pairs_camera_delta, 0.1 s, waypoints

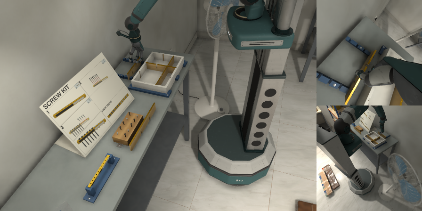R -135 -251 1576, -19 96 22, 52 -9 85, 0, tips 52 47 116, 20 41 116, 5 43 114. Base. Camera 1837, -8 -71 -70

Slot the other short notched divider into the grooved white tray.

position x=+4 y=+22 z=+21 rotation rx=-0.1 ry=+0.0 rz=+0.0 thumb thumb_x=+0 thumb_y=+0 thumb_z=+0 index index_x=+0 index_y=+0 index_z=+0 middle middle_x=+0 middle_y=+0 middle_z=+0 | base forward=+0 left=+0 turn_left=+0.0
